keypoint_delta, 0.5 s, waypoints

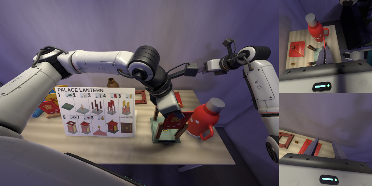R 371 322 505, -9 71 70, 99 0 13, 60. L 158 316 196, 57 82 0, 1 0 -100, 3. Base. Camera 586, 0 71 70, 100 0 0

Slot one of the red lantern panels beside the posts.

R500500500 L500577499500501505500501496 B500500500
